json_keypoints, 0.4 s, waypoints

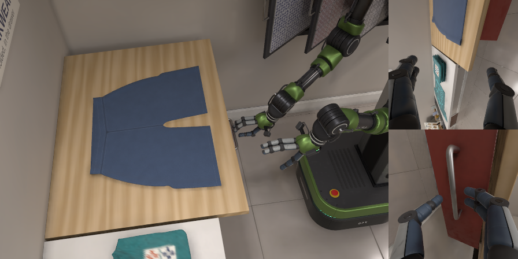R 627 3 71, 91 -1 -42, 42 0 91, 40, tips 0 -29 145, 12 29 147, -12 29 147. L 577 317 318, 86 -1 -50, -50 0 -86, 126, tips 0 75 145, 12 -74 147, -12 -74 147. Base. Camera 885 1033 1453, -4 -61 -79, -99 13 -5
{"right": {"points": [518.0, 3.9, 120.7, 614.6, 3.0, 43.3, 639.7, 2.9, 98.3], "thumb": [0.0, -28.8, 145.0], "index": [11.5, 28.7, 146.9], "middle": [-11.5, 28.7, 146.9]}, "left": {"points": [473.4, 318.7, 378.0, 540.3, 317.5, 254.5, 613.9, 317.0, 380.7], "thumb": [0.0, 75.2, 145.4], "index": [11.5, -74.1, 146.5], "middle": [-11.5, -74.1, 146.5]}, "base": [0.0, 0.0, 0.000]}

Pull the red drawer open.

{"right": {"points": [542.9, 2.9, 110.3, 637.9, 1.9, 30.8, 664.5, 1.8, 86.8], "thumb": [0.0, -30.1, 145.2], "index": [11.5, 28.8, 146.4], "middle": [-11.5, 30.1, 146.4]}, "left": {"points": [474.3, 318.2, 378.4, 539.2, 317.0, 253.9, 614.7, 316.6, 379.0]}, "base": [0.0, 0.1, 0.000]}
